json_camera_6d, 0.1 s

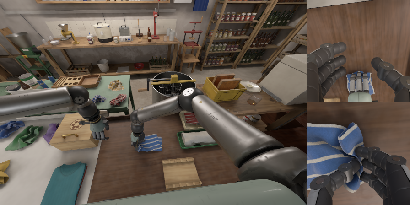R -115 294 757, -9 69 72, -99 2 -15, 1, tips 0 -7 143, 23 4 144, 0 12 147, -23 4 144. L -300 188 636, 0 69 72, 7 -72 69, 40, tips 0 30 145, 23 -28 147, 0 -28 147, -23 -28 147. Base. Camera 777, 0 -69 -73
{"right": {"position": [-0.115, 0.294, 0.757], "rotation": [0.119, 0.725, -0.678, -0.988, 0.022, -0.151], "gripper": 0.001, "thumb": [0.000, -0.007, 0.143], "index": [0.023, 0.004, 0.144], "middle": [0.000, 0.012, 0.147], "ring": [-0.023, 0.004, 0.144]}, "left": {"position": [-0.300, 0.188, 0.636], "rotation": [-0.998, -0.048, 0.049, 0.069, -0.722, 0.688], "gripper": 0.040, "thumb": [0.000, 0.030, 0.145], "index": [0.023, -0.028, 0.147], "middle": [0.000, -0.028, 0.147], "ring": [-0.023, -0.028, 0.147]}, "base": [0.000, 0.000, 0.000]}

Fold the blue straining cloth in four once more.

{"right": {"position": [-0.112, 0.296, 0.759], "rotation": [0.120, 0.728, -0.675, -0.991, 0.051, -0.121], "gripper": 0.000, "thumb": [0.000, 0.001, 0.140], "index": [0.023, 0.002, 0.144], "middle": [0.000, 0.002, 0.144], "ring": [-0.023, 0.003, 0.144]}, "left": {"position": [-0.300, 0.188, 0.636], "rotation": [-0.998, -0.049, 0.049, 0.069, -0.722, 0.689], "gripper": 0.040, "thumb": [0.000, 0.030, 0.145], "index": [0.023, -0.028, 0.147], "middle": [0.000, -0.028, 0.147], "ring": [-0.023, -0.028, 0.147]}, "base": [0.000, 0.000, 0.000]}
